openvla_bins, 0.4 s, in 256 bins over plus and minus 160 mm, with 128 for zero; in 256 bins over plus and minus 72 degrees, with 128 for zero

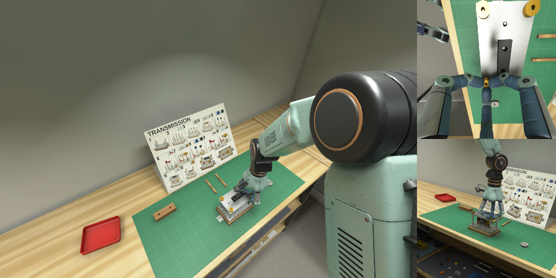R 169 223 708, 0 76 65, -6 -65 76, 10, tips 0 -13 132, 11 6 133, -11 7 133. Base. Camera 724, 0 -75 -66

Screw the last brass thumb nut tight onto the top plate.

128 128 128 128 192 184 0 128 128 128 128 128 128 128 128 128 128 128 128
